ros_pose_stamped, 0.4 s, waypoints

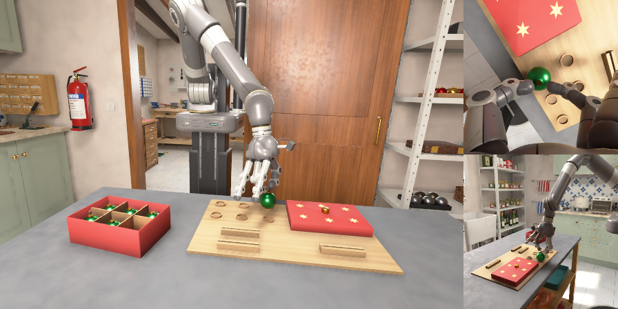R 466 361 73, 12 17 -98, 90 -43 3, 21, tips 0 -23 158, 30 124 157, 0 21 160, -30 125 157. Camera 1202 390 370, -95 -20 -24, -21 98 3
pose: {position: {x: 0.4656, y: 0.3607, z: 0.0733}, orientation: {x: -0.840, y: -0.533, z: -0.097, w: 0.041}}
gripper: {position: 0.0207}
thumb: {thumb_x: 0.0000, thumb_y: -0.0234, thumb_z: 0.1578}
index: {index_x: 0.0303, index_y: 0.1244, index_z: 0.1572}
middle: {middle_x: 0.0000, middle_y: 0.0206, middle_z: 0.1602}
ring: {ring_x: -0.0303, ring_y: 0.1246, ring_z: 0.1572}

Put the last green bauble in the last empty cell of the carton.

pose: {position: {x: 0.4652, y: 0.3605, z: 0.0678}, orientation: {x: -0.839, y: -0.533, z: -0.105, w: 0.041}}
gripper: {position: 0.0214}
thumb: {thumb_x: 0.0000, thumb_y: -0.0238, thumb_z: 0.1579}
index: {index_x: 0.0303, index_y: 0.1245, index_z: 0.1572}
middle: {middle_x: 0.0000, middle_y: 0.0207, middle_z: 0.1602}
ring: {ring_x: -0.0303, ring_y: 0.1246, ring_z: 0.1573}
